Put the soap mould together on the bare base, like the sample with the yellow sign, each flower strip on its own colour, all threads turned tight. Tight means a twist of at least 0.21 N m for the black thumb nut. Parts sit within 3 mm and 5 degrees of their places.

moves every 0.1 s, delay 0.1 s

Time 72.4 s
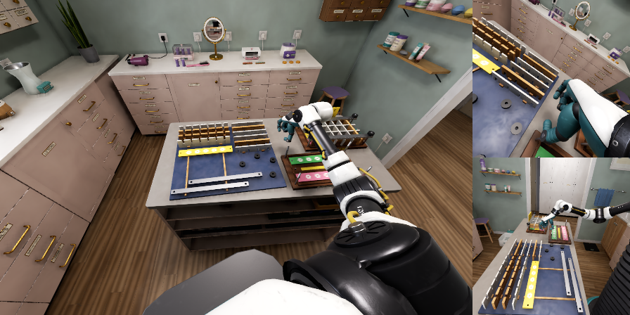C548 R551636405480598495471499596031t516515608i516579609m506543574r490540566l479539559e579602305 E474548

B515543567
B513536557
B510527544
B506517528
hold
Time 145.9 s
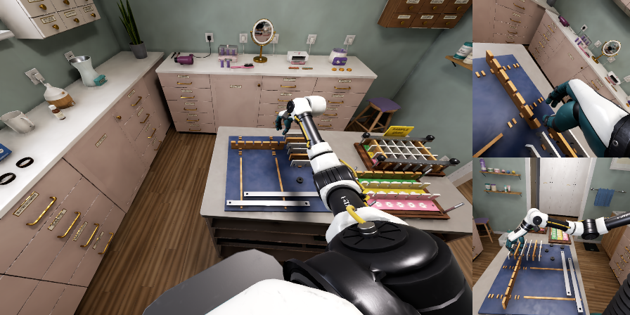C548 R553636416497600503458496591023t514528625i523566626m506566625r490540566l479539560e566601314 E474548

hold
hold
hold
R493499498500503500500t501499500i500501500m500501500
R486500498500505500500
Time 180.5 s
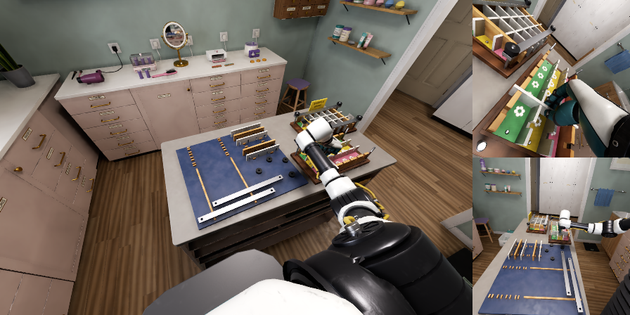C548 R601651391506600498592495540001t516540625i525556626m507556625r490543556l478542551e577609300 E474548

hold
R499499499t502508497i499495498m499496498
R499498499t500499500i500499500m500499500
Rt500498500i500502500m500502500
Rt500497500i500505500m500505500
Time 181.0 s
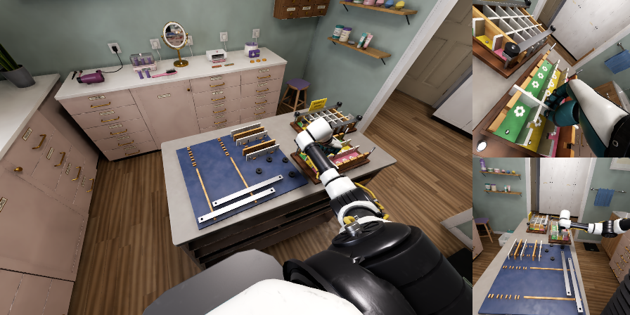C548 R601651391506600498592496540004t515537625i525556626m507557625r490543556l478542551e577608300 E474548

R499498499t500491500i500511500m500510500r500499502l500499501
R499496499i499507499m500508500r500500504l501498505
R499488499t500494499m500503500r500499504l500499503
R499479499t500499499l501498505
R499471499i500499500r500497504l500500503
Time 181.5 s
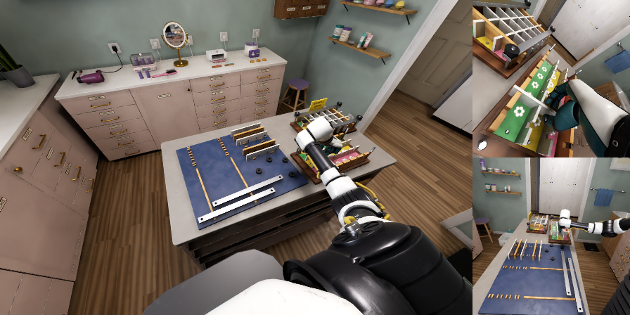C548 R601648391506600498592496540020t515529624i524565625m507565625r490542560l478540555e578608300 E474548

R500467499r500498504
R499469498r500499505l500500502
R500473498r500500502
R499484498r500500502
Rl501500501
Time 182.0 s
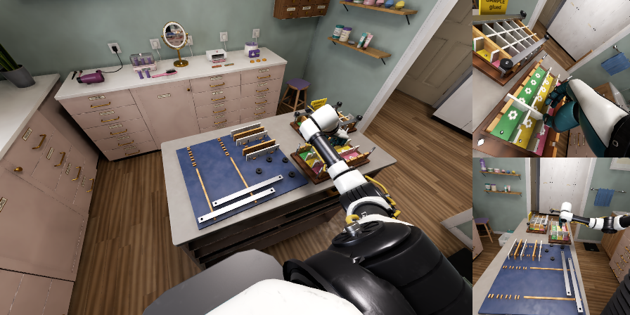C548 R601636391506600498592495540019t515530624i524564625m507564625r490540565l478540558e582603301 E474548

hold
R499498500
Rl500499501
R499498499
hold
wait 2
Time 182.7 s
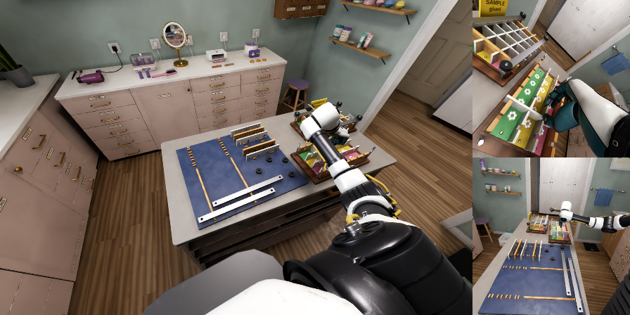C548 R601636391506600498592496540019t515530624i524564625m507564625r490540566l478539560e582603301 E474548

R494498501500497500500t500502500i500499500m500499500l501500499
R487498502500493500500t500509498i499496499m499496499r500501498l501501498
R478498505500488500500t500503500i499498500m500498500r500500499l500500499
R473498506500484500500t500498501i500501501m500500501l500500501
R466498509500479501500m500502501r500500501l500500501
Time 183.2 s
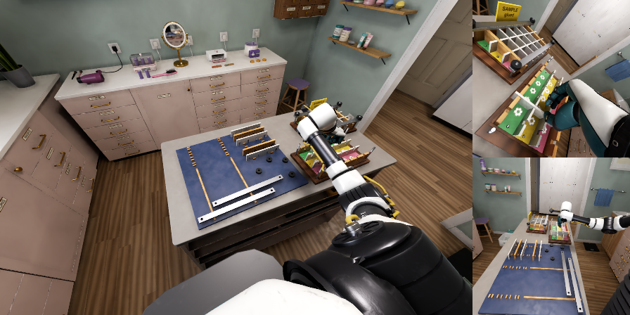C548 R594636393506600499585496552013t515534624i523562625m506562625r490540565l479539559e580605301 E474548

R461498510500476501500
R457499511501474501500
R456498511501473501500
R455499511501473501500
R456498512501473501500
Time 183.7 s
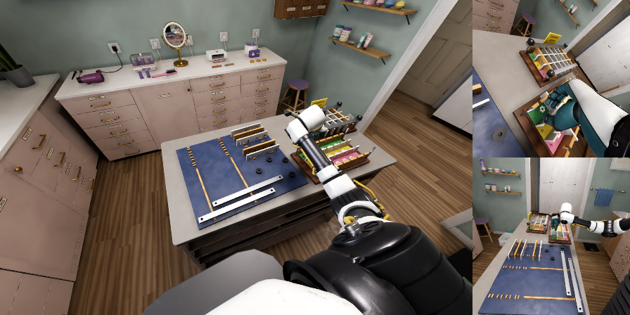C548 R575636398505600501557496582018t515531624i524563626m506564626r490540566l479539560e576609300 E474548

R456499512501473501500
R456498512501473501500
R456498511500473501500
R456498511500473501500
R456499511501473501500
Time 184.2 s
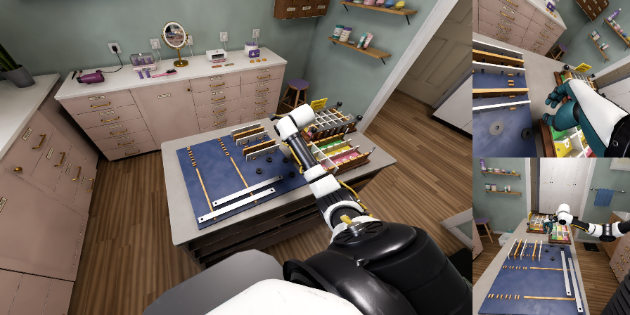C548 R555636404503600503516497599018t515531624i524563626m506564626r490540566l479539560e566612303 E474548

R456499512501473501500
R456498511501473501500
R456498511501473501500
R459500510501475501500
R464505509501478500500
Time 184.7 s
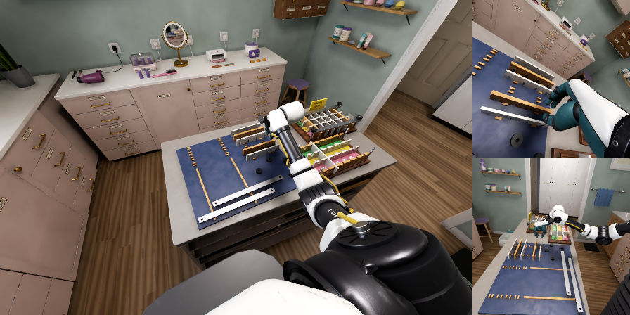C548 R534636409500600505473495596018t515531624i524563626m506564626r490540566l479539560e555612309 E474548

R475517506500485500500
R486528503500491500500
R496531500
R499525499
R500514498
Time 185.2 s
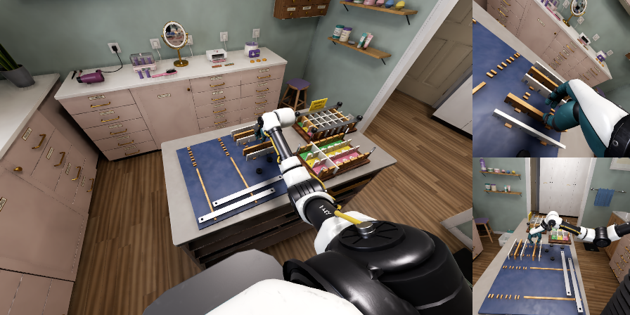C548 R527648411499600504458496591018t515531625i524563626m506564626r490540566l479539560e549613310 E474548

hold
hold
hold
hold
R500505498500500501500
R500512497
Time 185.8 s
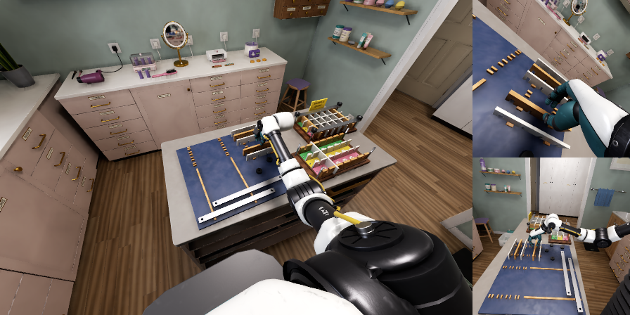C548 R527650411499600504459495591018t515531625i524563626m506564626r490540566l479539560e549613309 E474548

R500516497
R499513498
R499508498
hold
R500499498501500499500
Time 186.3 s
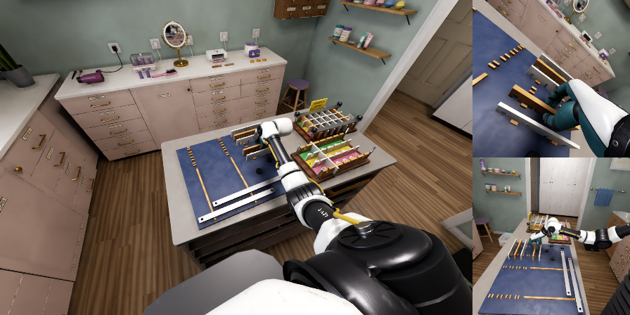C548 R527656411498600504459495591018t515531625i524563626m506564626r490540566l479539560e548614308 E474548

Rt500506500i500493500m500495500
hold
Rt500506500i500493499m500494500
Rt500505500i500494500m500494500
Rt500500499i500498499m500494499
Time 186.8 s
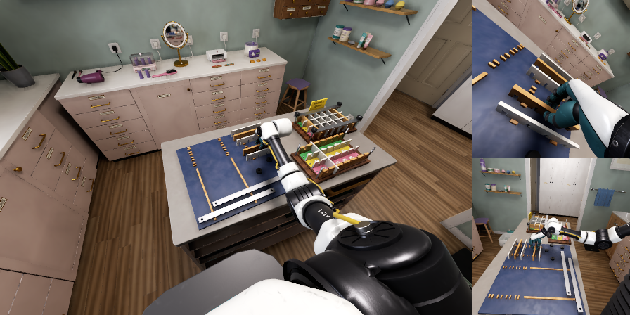C548 R527656411499600505459495591007t515535625i524557626m506558626r490540566l479539560e548615308 E474548

R499498499t500505498i499496498m500498498
Rt501513495i498495497m500497497r500500498l500500498
Rt502519494i498493497m500496497r500500497l501500497
Rt502518494i498492497m500494497r500500497
Rm499493497r500500497l501501497
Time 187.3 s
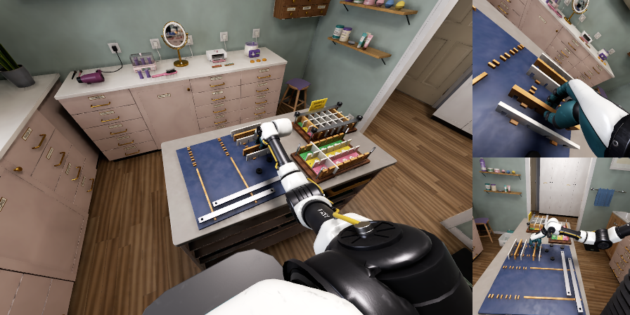C548 R527656411499600505459495591005t515537624i524557626m507557625r490540563l479539557e548614308 E474548

Ri498491497r500500497
Rr500500497l500500498
Rr500500497l500500498
hold
R500495499r500501497l500501498
R500489499
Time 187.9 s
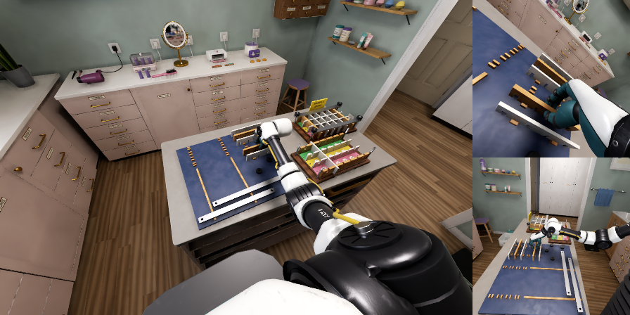C548 R527656411499600505459495591005t515537624i523557626m506557625r490540559l479540553e548614308 E474548

R500483499
R499477498r500501499l500501499
R499471498
R499462498
R499457499t501516495r499501499l500500499
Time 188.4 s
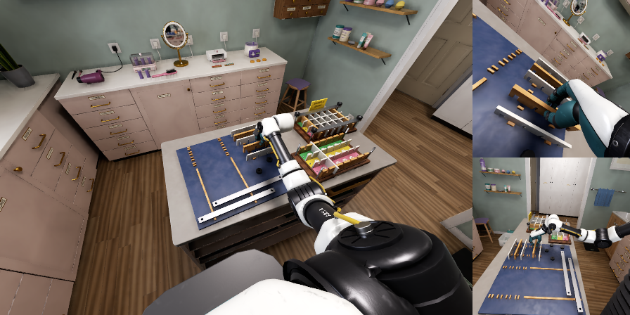C548 R527647411499600505459495591005t515537624i523557626m506557625r490542557l478542552e550613309 E474548

R500456499
R499462498
R499469498
R499480498
R500489499
